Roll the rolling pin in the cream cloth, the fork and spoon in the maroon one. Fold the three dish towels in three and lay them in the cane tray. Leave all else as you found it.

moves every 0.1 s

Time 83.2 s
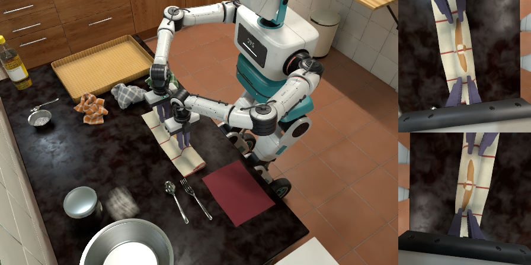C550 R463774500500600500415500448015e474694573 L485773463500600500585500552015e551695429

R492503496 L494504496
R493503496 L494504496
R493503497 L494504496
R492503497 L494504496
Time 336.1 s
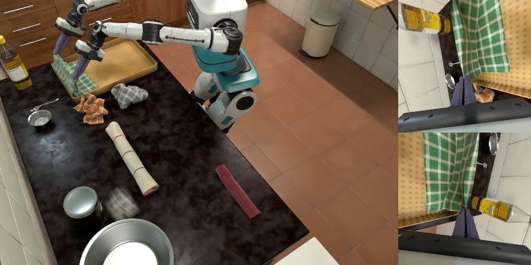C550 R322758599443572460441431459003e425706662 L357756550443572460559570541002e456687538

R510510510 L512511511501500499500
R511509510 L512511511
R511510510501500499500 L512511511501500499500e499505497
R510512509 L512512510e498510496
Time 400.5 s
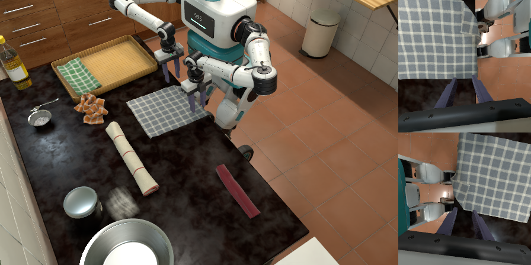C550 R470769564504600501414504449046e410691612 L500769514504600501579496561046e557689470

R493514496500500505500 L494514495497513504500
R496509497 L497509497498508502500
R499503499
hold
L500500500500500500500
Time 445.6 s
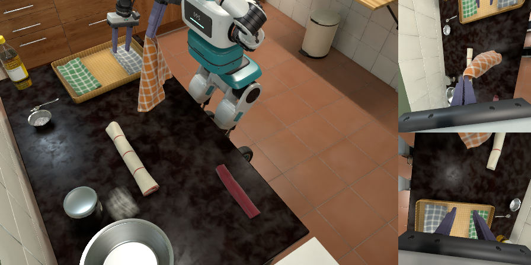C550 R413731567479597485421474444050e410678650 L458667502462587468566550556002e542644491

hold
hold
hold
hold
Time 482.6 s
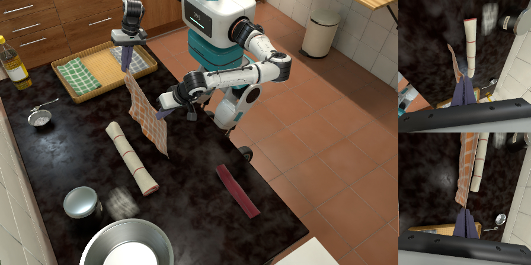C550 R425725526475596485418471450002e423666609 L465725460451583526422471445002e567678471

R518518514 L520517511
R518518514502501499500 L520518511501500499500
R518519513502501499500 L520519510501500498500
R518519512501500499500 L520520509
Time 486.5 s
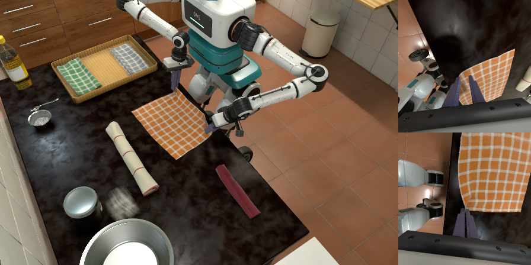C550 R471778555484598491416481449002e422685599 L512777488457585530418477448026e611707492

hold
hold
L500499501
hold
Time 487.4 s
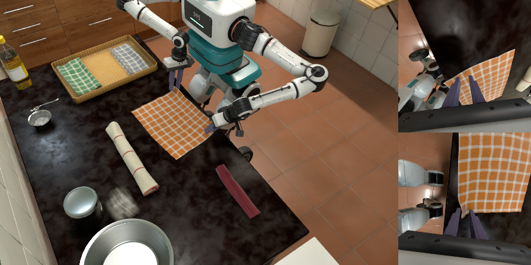C550 R472778556484598491416482449026e422685599 L513777488457585531418478448026e611707492

R514500507501500498500 L513500510501500500500
R519499510503500496500 L518499512501501499500
R519499511504500494500 L518499512500502496500
R514498509503500494500 L514498509500503494500
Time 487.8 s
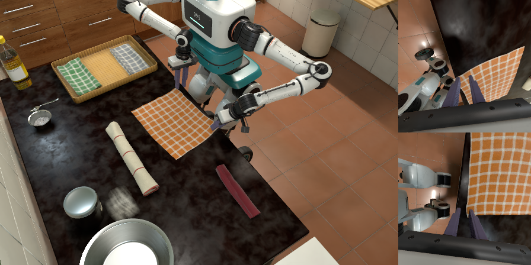C550 R479777560491599495415489448026e423686597 L520776493461586532416481449026e616708498

R508496506503500495500e497499504 L509496506499503494500
R504492502503500496500e498496504 L504493503498504496500
R501488500502500497500e497494506 L502490501497504497500
R499484500501500497500 L500485500497504497500
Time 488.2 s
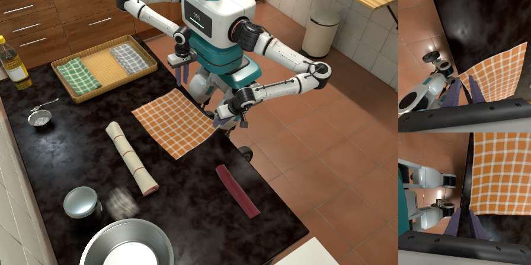C550 R481773561496600498415496448026e422685599 L522773494468590530412484454026e615708497

R499480499501500498500 L499481500497504496500
R497476498502500498500 L498478499497505496500
R496476497502500498500 L498478498498504497500
R498485498 L498486499499502499500
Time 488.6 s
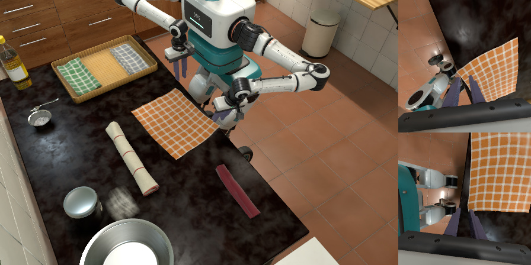C550 R480764560500600500414500448026e421681603 L521763493474592528409487460026e611706493

R499495500
hold
hold
hold
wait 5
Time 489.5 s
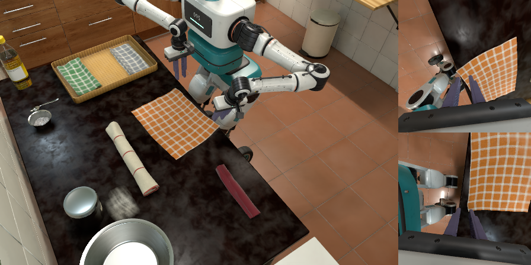C550 R480763560499600500414500448026e420680603 L521763493474592529409487460026e611706492

B498500508
B494500524
L501500500 B489500541
L502500500 B486499554
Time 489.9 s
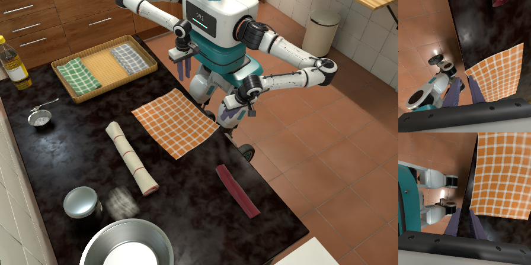C550 R486763558500600500419500441026e423680597 L533763495472592526413487452026e620706500

R501499500 B484499562
B484499563
B485499558
B488499547
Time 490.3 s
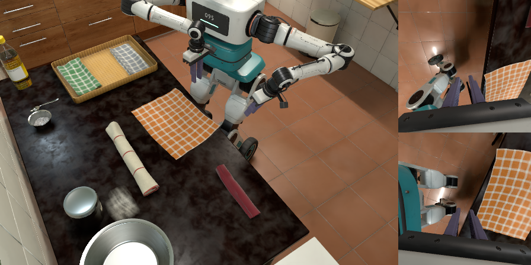C550 R499763555499600500430500428026e431680582 L556763501468592521422487439026e643706523

B492500531
L499500500500500499500 B497500514
L499500499
R499501500
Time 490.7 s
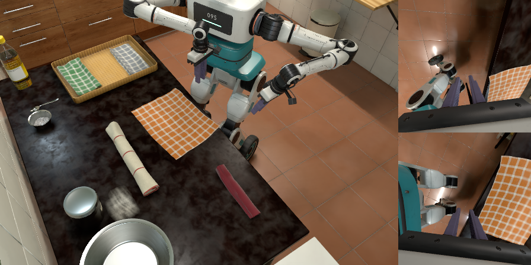C550 R503763554499600500435499424026e434680577 L563763504467592519426487434026e649706531

hold
hold
R488498494500495500520 L489498503498506499520
R476496487500491500500 L477496506496513498500
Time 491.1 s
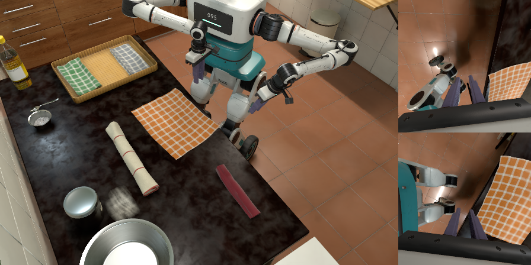C550 R500762553499600500438499421026e432680579 L560762505469593519422486440026e648705528

R472496485500490500500 L473496507496516497500
R473497485500489500500 L474496507496515497500
R475497485500489500500 L474497508496515497500
R475498484500490500500 L473498508496515498500
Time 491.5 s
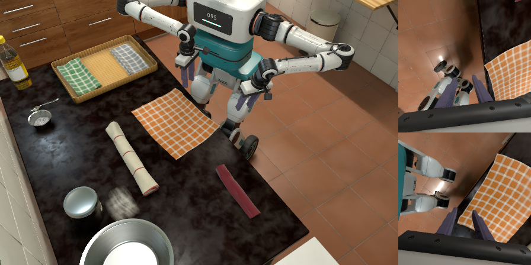C550 R488761546500600500452500412046e425682585 L548761508479596519409488461046e637698513

R475498484500489500500 L473498509496515498500
R475499484500489500500 L474499509496515498500
R476499484500490500500 L474499509496515498500
R476499484500489500500 L474499509496515498500e462482476
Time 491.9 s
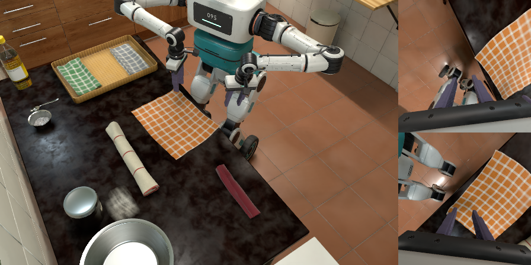C550 R478761540500600500465500406046e422684589 L538761512486597518403489481046e623692500

R477500484500489501500 L474500510496515498500
R477500484500489501500 L474500511496515498500
R478501483500488500500 L473501512496515499500
R478501482499487500500 L472501513496515499500
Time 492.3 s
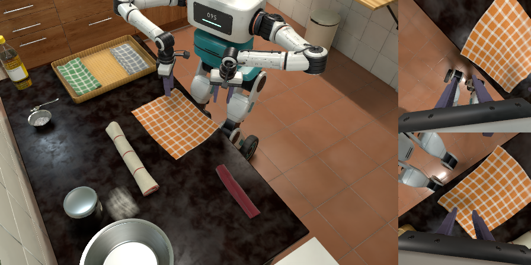C550 R467761532500600501484501401046e420686590 L525761518493599513401492507046e604685491

R478502481499487500500 L471502515496515500500
R478503481500487500500 L470503516497516500500
R479505480500487501500 L471505516497516500500e454493496
R480505479499487501500 L471505516496515500500
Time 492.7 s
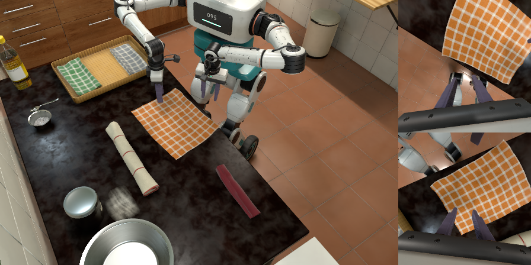C550 R457762523500600501504501400046e421689589 L512763525497600509405494531046e583682488

R481506480499487500500 L471505516496515500500
R482506480500487500500 L472506516497515500500
R483507480500487500500 L473507516497515500500
R484508480499487500500 L474508515497516500500
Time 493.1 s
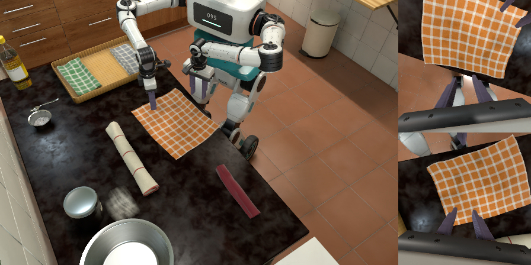C550 R449765515501600501524501403046e423692585 L499765532499600504415497553046e564681489

R485508481499487501500 L475508514496516500500
R486509481499486501500 L477509513496515500500e467500510
R487512482499485500500 L479512512498514500500e472503509
R489516484500485500500 L481516511500514500500
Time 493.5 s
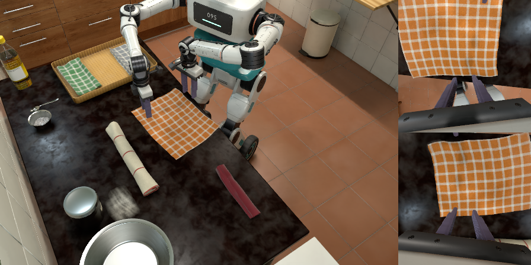C550 R443770507501600500544500410046e427695581 L490770538501600500430501571046e548682494

R491519484500484501500 L483519510500514501500
R493520485499485501500 L485520508500513501500
R495513491499491500500 L492513505
L497504502500502500500
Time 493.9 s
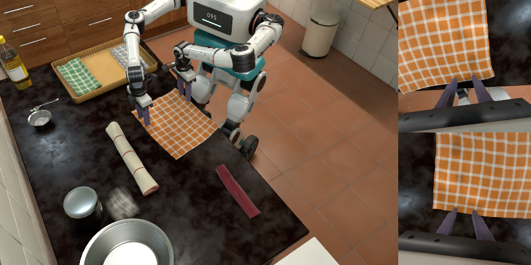C550 R440777502500600500559500419046e432700576 L485777541501600500441500580046e541688496

L500500500
hold
hold
hold
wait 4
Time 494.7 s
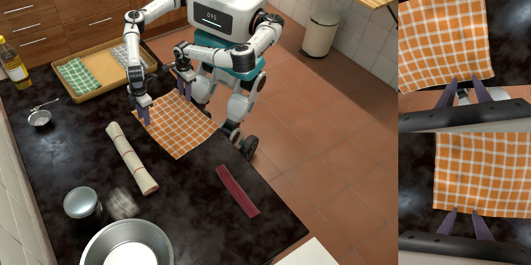C550 R440777502500600500559500419046e432700576 L485777541501600500441500581046e541688496

hold
R501506499 L501505499500499501500
R501512499 L502511498500498501500
R501514499 L503514497500498500500
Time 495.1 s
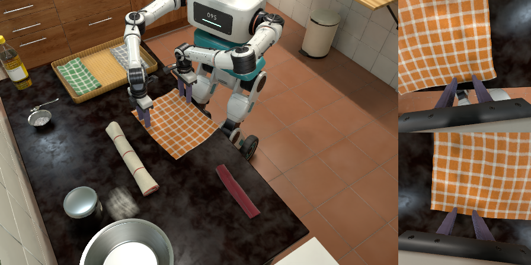C550 R441780502500600500559500419046e432701576 L485780540500600500439500579046e542689496

R500512499 L502512497500498500500
R500507500 L501507498
hold
hold
R500501500
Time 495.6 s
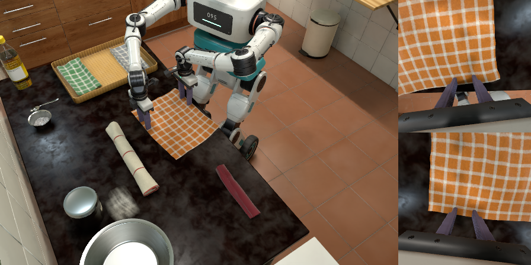C550 R441783502500600500559500419046e433703575 L486782539500600500438500579046e542691495

L500501500
R500502500 L500502500
R500503500 L500503500
R500503500
hold
R500504500
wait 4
R500504500500500500492 L500503500500500500492
hold
hold
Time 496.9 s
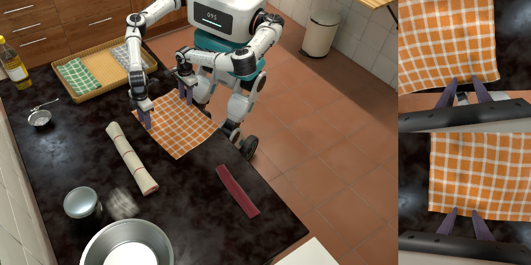C550 R441783502500600500559500419046e433703575 L486783539499600500438500579046e542691495

hold
L501503500500500500492
R500503500501500500492
R500504500 L500503500501500499492
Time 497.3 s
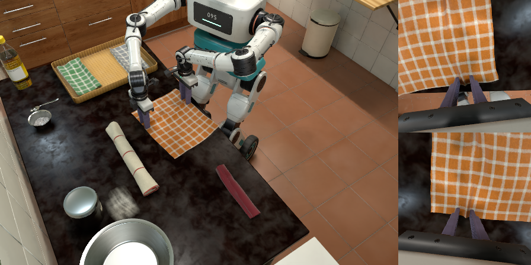C550 R441783501500600500559500419031e433703575 L486783539499600499438500579030e542691495

R500504500500499500492
L500503500500500500492
R499504501500500500492
L501503499500500500494
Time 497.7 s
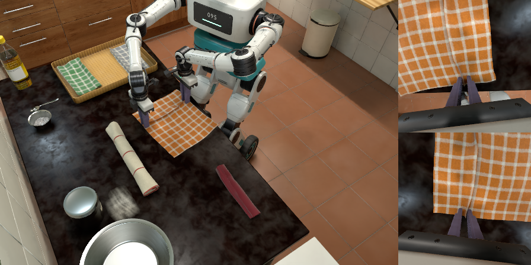C550 R441783501500600500559500420015e433703575 L486783539499600500438500579015e542691495

R500504501501500500494
L500503500500500500497
R500504501500500500497
L500504500500500500497
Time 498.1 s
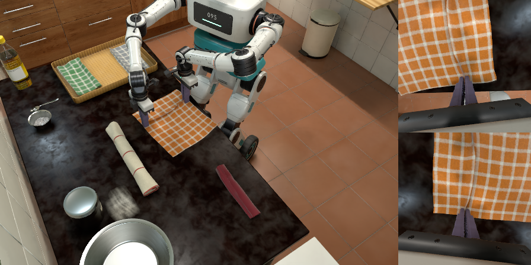C550 R441783501500600500559500420004e433703575 L486783539499600500438500579004e542691495

R499505501501500500497
L500503500
R499504501
hold
hold
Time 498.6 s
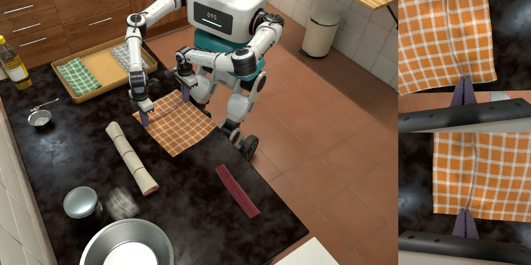C550 R441783501500600500559500420003e434703575 L486783539499600500438500579002e542691495

hold
R499505501
L500504500
hold
R499504501
L500503500
hold
R499505501
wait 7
R499488501500498500500 L501487499501499499500
R499472501500496500500 L503471497
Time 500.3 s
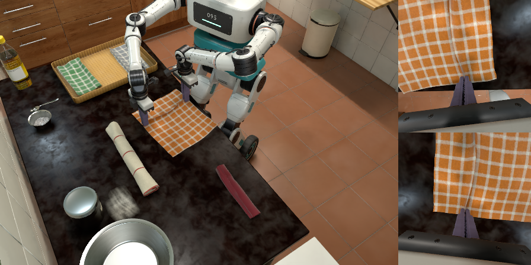C550 R440779501500600500561500421002e433702575 L486779539500600500437500578002e543690495

R500461499499497499500 L503462495499500499500
R502461498 L503461495
R502462496499501499500 L503462494499501498500
R502462495499502498500 L504463494499502498500e506478503
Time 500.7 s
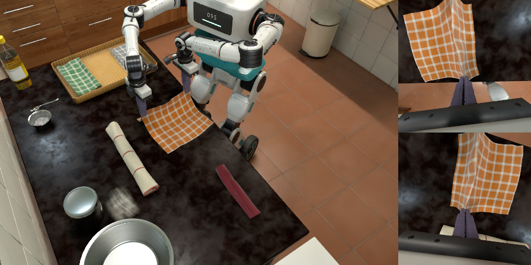C550 R441764501501600499562498421002e432694576 L487764537501600499438501578002e547682495

R501462496499502498500 L504462494498502498500
R501462497498502499500 L504462493498502499500
R501463497498503499500 L503463492498503499500
R500463498498505498500 L503463492498504498500
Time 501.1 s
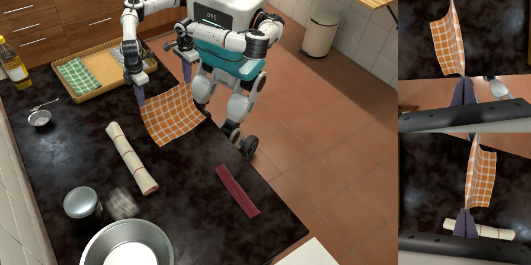C550 R442745499503600496558495419003e433686576 L489745533503600496442505581002e550673496

R497462502497507498500 L504463491497507497500
R492462505496510498500 L504462490496510497500
R491463508496511497500 L503463489496511497500e504480508
R490466511496511497500 L502466488496511497500
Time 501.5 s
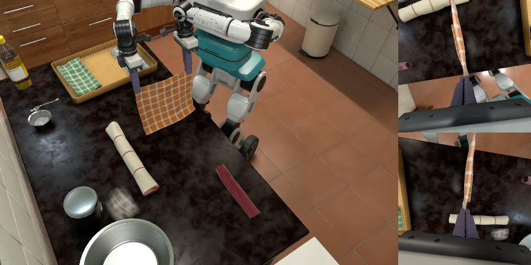C550 R438729501505599489545488412002e430679581 L490728529506599490454511588002e552665498

R489469513496512498500 L501469487495513498500
R488472513496514498500 L500472487494514498500
R488474515495515498500 L498474487494515498500e502484509
R488476517495516499500 L496476487495516498500e504481511
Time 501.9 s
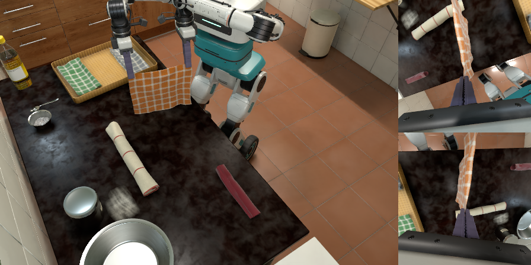C550 R433716508505598480525480405002e423673591 L490716523505598481475519595002e553659502

R488480519495516499500 L495480486494515499500e504485509
R488484519495515498500 L494485486494515499500e503487508
R488489519495515499500 L493489487494516499500e504487507
R490493519495516500500 L493492488494516500500e505492504
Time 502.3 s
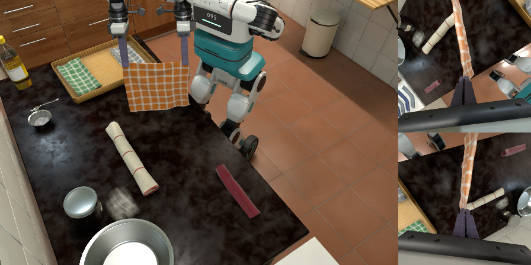C550 R429710515501596473505473404002e417671603 L488710518502596473496527596002e555652505

R493495519495516500500 L492495488494516501500e505498500
R494496520495515500500 L491496488495516501500
R495497521495515500500 L491497489495515500500
R496498520495515500500 L491498490494514500500
